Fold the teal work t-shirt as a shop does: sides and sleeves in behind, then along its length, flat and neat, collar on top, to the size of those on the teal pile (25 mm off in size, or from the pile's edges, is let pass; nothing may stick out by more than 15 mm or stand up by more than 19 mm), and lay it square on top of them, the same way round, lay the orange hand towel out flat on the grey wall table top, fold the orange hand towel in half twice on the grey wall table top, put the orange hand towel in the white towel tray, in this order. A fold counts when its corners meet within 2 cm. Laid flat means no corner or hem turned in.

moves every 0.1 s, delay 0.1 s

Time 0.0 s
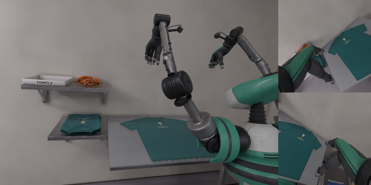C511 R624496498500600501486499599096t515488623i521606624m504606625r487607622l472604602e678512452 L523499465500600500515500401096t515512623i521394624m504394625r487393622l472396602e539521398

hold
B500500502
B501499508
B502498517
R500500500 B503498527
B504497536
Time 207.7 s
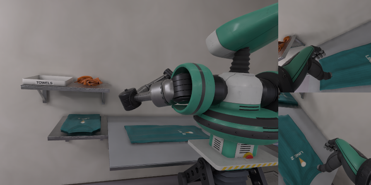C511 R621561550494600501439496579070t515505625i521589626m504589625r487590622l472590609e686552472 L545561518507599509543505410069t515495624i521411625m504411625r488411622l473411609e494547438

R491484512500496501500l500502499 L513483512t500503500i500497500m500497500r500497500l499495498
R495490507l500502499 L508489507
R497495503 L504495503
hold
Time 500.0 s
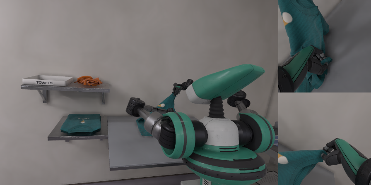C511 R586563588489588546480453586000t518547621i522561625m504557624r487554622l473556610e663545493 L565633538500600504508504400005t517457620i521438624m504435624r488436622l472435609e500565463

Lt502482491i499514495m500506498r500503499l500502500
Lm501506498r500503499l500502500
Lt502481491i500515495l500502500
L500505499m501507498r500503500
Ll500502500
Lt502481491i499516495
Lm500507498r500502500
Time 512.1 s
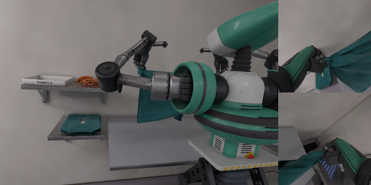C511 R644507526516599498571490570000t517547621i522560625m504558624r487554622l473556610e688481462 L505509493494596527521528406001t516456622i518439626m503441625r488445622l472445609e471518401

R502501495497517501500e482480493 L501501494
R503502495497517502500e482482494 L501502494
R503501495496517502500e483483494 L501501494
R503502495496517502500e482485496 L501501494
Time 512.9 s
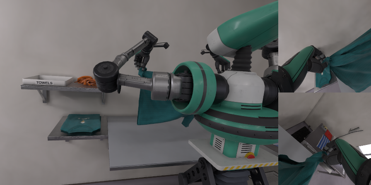C511 R646509521505598482596501529000t516547621i522560625m504558624r487554622l473556610e674467458 L506511489494596527521527406001t516456622i518439626m503441625r488446622l472445609e471518397

R502501496497511502500e490494499 L500501495
R502501497498508501500e493497499
R501501498499505501500 L500500498
L500500499
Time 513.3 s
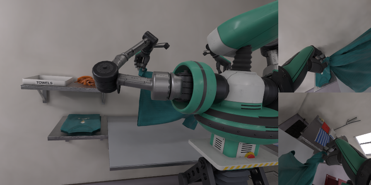C511 R646510519498598478599504513000t516547621i522560625m504558624r487554622l473556610e670465457 L506511487494596527521528406001t516456622i518439626m503441625r488446622l472445609e471518394

hold
hold
hold
hold
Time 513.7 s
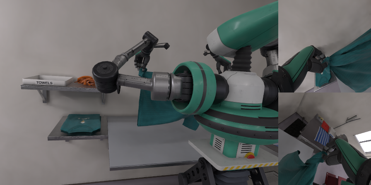C511 R647510519497597478599505511000t516547621i522560625m504558624r487554622l473556610e670465457 L506512487494596527521527406001t516456622i518439626m503441625r488446622l472445609e471518394

hold
hold
hold
hold
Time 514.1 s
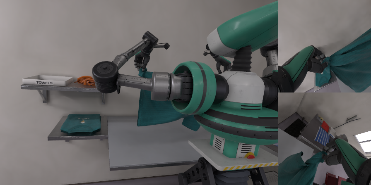C511 R646510519497597478599505511000t516547621i522560625m504558624r487554622l473556610e670465457 L506512487494596527521527406001t516456622i518439626m503441625r488446622l472445609e471518394

hold
hold
hold
hold
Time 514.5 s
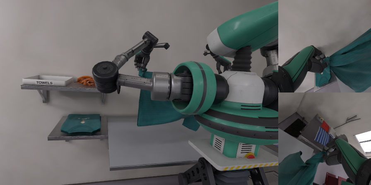C511 R646510519497597478599505511000t516547621i522560625m504558624r487554622l473556610e670465457 L506512487494596527521527406001t516456622i518439626m503441625r488446622l472445609e471518394

hold
hold
hold
hold
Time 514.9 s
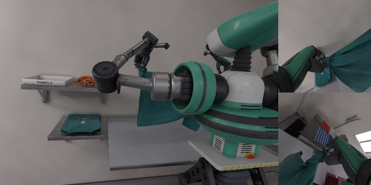C511 R646510519497597478599505511000t516547621i522560625m504558624r487554622l473556610e670465457 L506512487494596527521527406001t516456622i518439626m503441625r488446622l472445609e471518394

hold
hold
R501501498 L500501498
R501503495 L501503495
R502506491501500500500 L501506492
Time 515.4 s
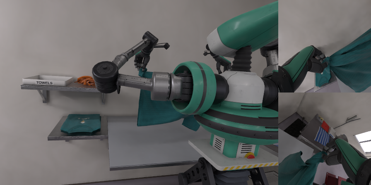C511 R647510519497597478599505511000t516547621i522560625m504558624r487554622l473556610e670465457 L506512487494596527521527406001t516456622i518439626m503441625r488446622l472445609e471518394

R503509488501499500500e516503496 L502509489
R503514487501499500500e518505497 L502514488
R502517490501499500500e518508501 L502518490
R501520496e514511506 L501521497
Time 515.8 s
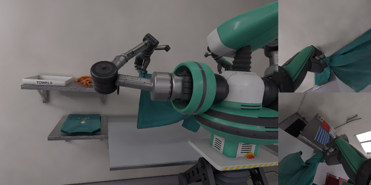C511 R647514515497598479599505512000t516547621i522560625m504558624r487554622l473556610e675466455 L507516483494596527521528406001t516456622i518439626m503441625r488446622l472445609e470518388

R499522503 L499522503
R498524510 L498524510
R497524515 L496524515
R497522517501500499500 L496522517
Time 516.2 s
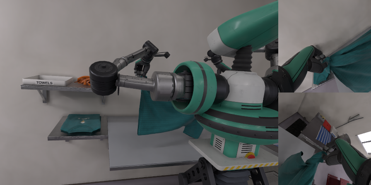C511 R647523515498598479599505513000t516547621i522560625m504558624r487554622l473556610e678470458 L507525483494596527521527406001t516456622i518439626m503441625r488446622l472445609e471518383

R497521518 L496521518
R497519518502500500500 L496519519
R496518520502499500500 L496518520
R496517522503499500500 L496518522501500500500
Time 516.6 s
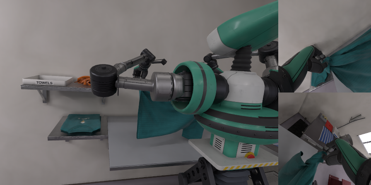C511 R645532522498598480599504513000t516547621i522560625m504558624r487554622l473556610e675473464 L505533491494596526521527406001t516456622i518439626m503441625r488446622l472445609e470520386

R495517523503499500500 L495518523
R495517524504499500500e492515515 L495518524501499500500
R495517524504498499500e493517515 L495517524
R496517523504498499500e494518514 L496517523501500501500
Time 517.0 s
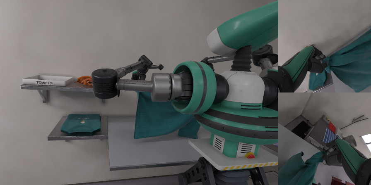C511 R643539532498599484599504514000t516547621i522560625m504558624r487554622l473556610e670478470 L503541500494596527522528406001t516456622i518439626m503441625r488446622l472445609e470524392

R496518522504498500500e493518514 L496517522502500501500
R496518521504499500500 L496517522
R496517521504499500500 L495518521
R495517521504498500500e491515511 L495517521
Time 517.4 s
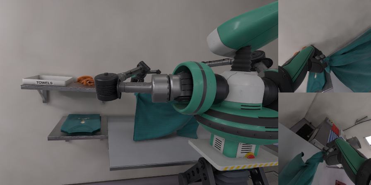C511 R641546541499599488599503517000t516547621i522560625m504558624r487554622l473556610e667485475 L501548509494596528521529407001t516456622i518439626m503441625r488446622l472445609e471528399

R495518520504498499500e493519511 L495518520501500500500
R496518520504498499500 L496518521502500500500
R497519520504498500500 L496519521
R496517520505498500500 L496518520502500501500e504506512
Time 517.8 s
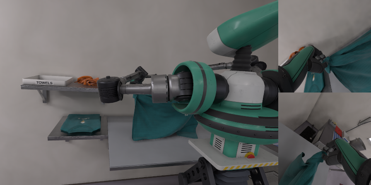C511 R639554550500600493598501519000t516547621i522560625m504558624r487554622l473556610e663492480 L499556518494595529521530407001t516456622i518439626m503441625r488446622l472445609e473532404

R496518520505498500500e492520509 L495518520
R496518520505497499500 L495517520
R496518519505497499500 L496517520501499500500
R496518519505497499500e491518505 L496518519502499501500
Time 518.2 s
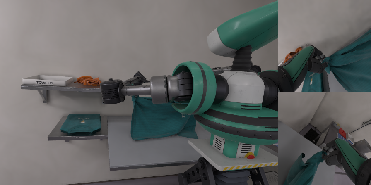C511 R637561558501600498597500522000t516547621i522560625m504558624r487554622l473556610e658499483 L497563526493595531521531407001t516456622i518439626m503441625r488446622l472445609e475535410

R496517518505498500500e491520506 L496517518
R497515516504498500500 L496515516
R498512513503498500500 L497512513501500500500
R498507508503498500500 L498507508
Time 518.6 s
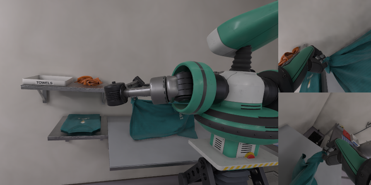C511 R636568566501600504597498525000t516547621i522560625m504558624r487554622l473556610e654507485 L496570534493594532521533408001t516456622i518439626m503441625r488446622l472445609e478538415

R499504504 L499504504
R500501502 L500501502
hold
hold
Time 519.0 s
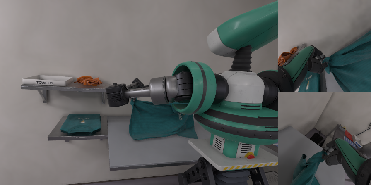C511 R635571569501600506596497527000t516547621i522560625m504558624r487554622l473556610e652509486 L495573537493594533521533408001t516456622i518439626m503441625r488446622l472445609e479539417

hold
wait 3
Re501501500 Le499503499
Re502502500 L500498499e498505500
R501499499e503504500 Le498508500
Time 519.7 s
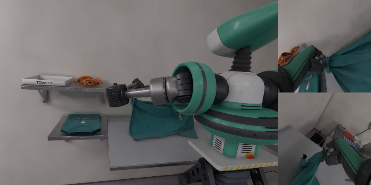C511 R635571569501600507596497527000t516547621i522560625m504558624r487554622l473556610e652509486 L495573537493594533521534408001t516456622i518439626m503441625r488446622l472445609e479540417

R500497500e503505500 Le498508500
Re503506501 Le498509501
Re503507501 Le497511501
Re504508501 L499498500e497513502
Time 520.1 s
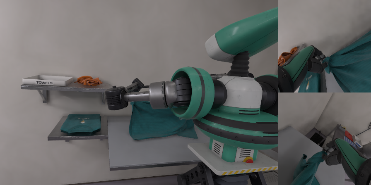C511 R635571569501600507596497527000t516547621i522560625m504558624r487554622l473556610e653511486 L495573537493594533521534408001t516456622i518439626m503441625r488446622l472445609e478543418

Re504509501 Le497514502
Re504509501 Le497514502
R501498500e504509501 Le497514503
R501498500e504510501 Le497515503
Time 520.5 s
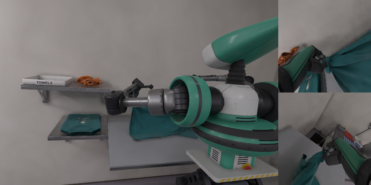C511 R635571568501600507596497527000t516547621i522560625m504558624r487554622l473556610e655515486 L495573537493594533521534408001t516456622i518439626m503441625r488446622l472445609e477548419

Re503511501 Le497515504
Re503512502 Le497517504
Re503512502 Le497517505
R500498500e503512502 Le497517505
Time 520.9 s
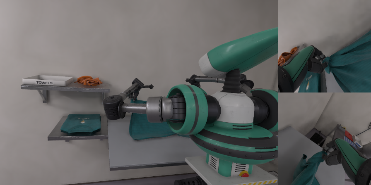C511 R635570568501600507596497527000t516547621i522560625m504558624r487554622l473556610e656519487 L495572537493594533521534408001t516456622i518439626m503441625r488446622l472445609e476555420

Re503513502 Le497517506
Re503514502 Le497518506
Re502514502 Le497519507
R500499500e502515502 Le498520508
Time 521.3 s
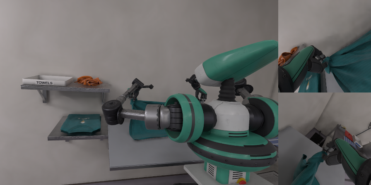C511 R635570568501600507596497527000t516547621i522560625m504558624r487554622l473556610e658524488 L495572537493594533521534408001t516456622i518439626m503441625r488446622l472445609e475562423

Re502515503 Le498520509
Re501515503 Le498518509
Re501515503 Le498518509
R501500500e500514503 L499499499e498518509
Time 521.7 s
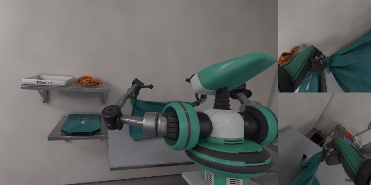C511 R635570568501600507596497527000t516547621i522560625m504558624r487554622l473556610e658530489 L495572537493594533521534408001t516456622i518439626m503441625r488446622l472445609e474570427

Re500512502 Le499515508
Re499510502 L500500500e499512506
R500499500e499508502 Le500509505
R500501499e499507502 L500501499e500509504
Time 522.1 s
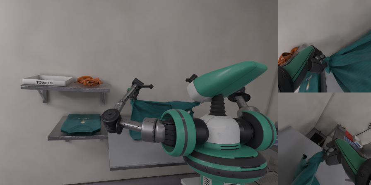C511 R635570569501600507596497527000t516547621i522560625m504558624r487554622l473556610e659535489 L495572537493594533521534408001t516456622i518439626m503441625r488446622l472445609e473576430

R500501500e500505501 Le499507503
Re500504501 L500502500
hold
L500500500
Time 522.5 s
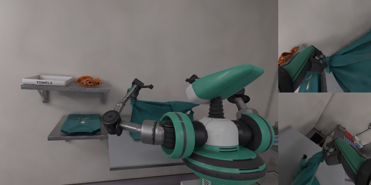C511 R635570569501600507596497527000t516547621i522560625m504558624r487554622l473556610e659538490 L495573537493594533521534408001t516456622i518439626m503441625r488446622l472445609e473578432

hold
hold
hold
hold
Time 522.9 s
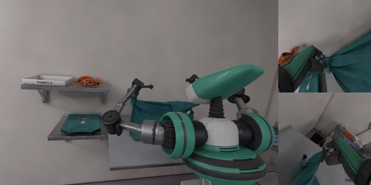C511 R635570569501600507596497527000t516547621i522560625m504558624r487554622l473556610e659538490 L495572537493594533521534408001t516456622i518439626m503441625r488446622l472445609e473578432

hold
hold
hold
hold
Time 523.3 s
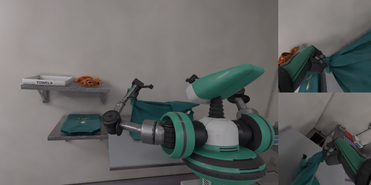C511 R635571569501600507596497527000t516547621i522560625m504558624r487554622l473556610e659538490 L495573537493594533521534408001t516456622i518439626m503441625r488446622l472445609e473578432

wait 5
R500501501 L499501501
R500504504501500500500 L499503504501500500500
R499508508502499499500 L498507507
R498511511502498499500 L498510511
R497514515503497500500 L497514515501500501500
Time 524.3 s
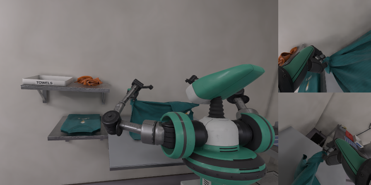C511 R635572570501600508596496528000t516547621i522560625m504558624r487554622l473556610e658539491 L495574538493594534521534408001t516456622i518439626m503441625r488446622l472445609e473579432

R496517518504496500500 L496517518502500501500
R496520519504496500500 L495518519
R496520519504496499500 L496518519502500500500
R496520520505496499500 L496518519502500501500
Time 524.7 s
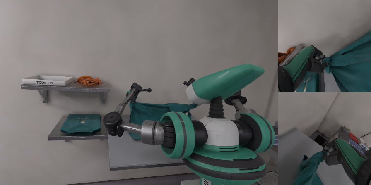C511 R633579577501599512595495532000t516547621i522560625m504558624r487554622l473556610e656542493 L493580545492593535521536409001t516456622i518438626m503441625r488446622l472445609e475581435

R496519520505495500500 L496519519502500501500
R497519519505495500500 L496519519502499501500
R497519519505495500500 L496519519503499500500
R496520519506495500500 L496519520503500500500
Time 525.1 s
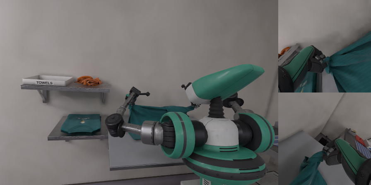C511 R631587586501598518592493538000t516547621i522560625m504558624r487554622l473556610e653547495 L491588553491593537520538410001t516455622i518438626m503441625r488446622l472445609e477584438

R496519519506494500500e497508504 L496519520503500501500
R497518519506494500500 L496518520
R497518518506494500500 L496519519502500501500
R497519517506494500500 L496519518503500501500
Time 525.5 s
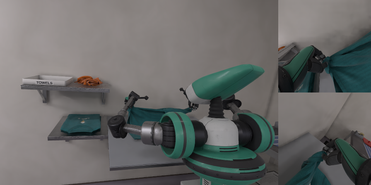C511 R629595594499597525589489544000t516547621i522560625m504558624r487554622l473556610e651552497 L489595562491591540520541411001t516455622i518438626m503441625r488446622l472445609e480588442

R497519516506494500500 L497520517
R498520515505494500500 L497520516503499500500
R498521513504493499500 L497521515
R498522512504493499500 L497523513502500501500e506506505
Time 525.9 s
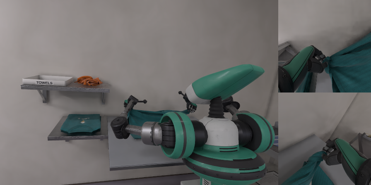C511 R628603601497595532585486551000t516547621i522560625m504558624r487554622l473556610e651557499 L487603569490590543520544412001t516455622i518438626m503441625r488446622l472445609e483591446

R498523511504493499500 L498523512503500501500e506506504
R499523510503493499500 L498524511
R499523509503493499500 L499524510502500500500
R499520507502493499500 L498522507
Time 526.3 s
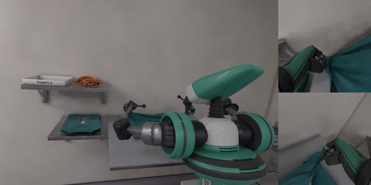C511 R626612606495593536579482558000t516547621i522560625m504558624r487554622l473556610e651562500 L486613574490588545520547414001t516455622i518438626m503441625r488446622l472445609e486594448

R499517505502494499500 L499518506
R500511503 L499512503501499501500
R501507501501498499500 L500508502
R500502501 L500503500501500500500
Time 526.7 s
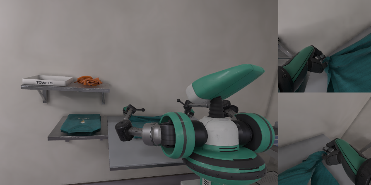C511 R626619608493593537574480564000t516547621i522560625m504558624r487554622l473556610e651566500 L486621577489588546520548414001t516455622i518438626m503441625r488446622l472445609e489596450

hold
hold
hold
L500499500
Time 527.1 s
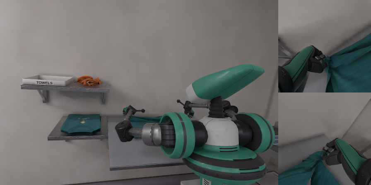C511 R626620609493592538573479565000t516547621i522560625m504558624r487554622l473556610e651566500 L486622577489588547520548415001t516455622i518438626m503441625r488446622l472445609e489597450

hold
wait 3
R500500501 L500500501
R498502504501499500500 L499501503
R496505508502498500500 L499504505501500500500
